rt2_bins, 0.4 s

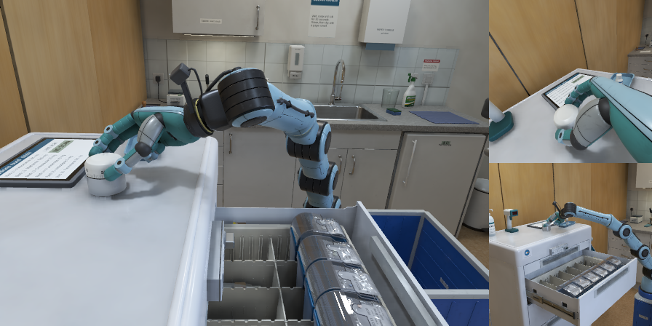R 822 606 1280, 68 37 -63, 53 -84 8, 54, tips 22 19 148, 31 91 149, 9 92 148, -12 51 67, -26 50 61. Camera 617 1155 1515, -5 -92 -39, -100 4 3

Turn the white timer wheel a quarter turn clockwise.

0 129 129 128 128 128 128 128 128 112 131 130 136 129 129 136 130 128 128 128 128 128 128
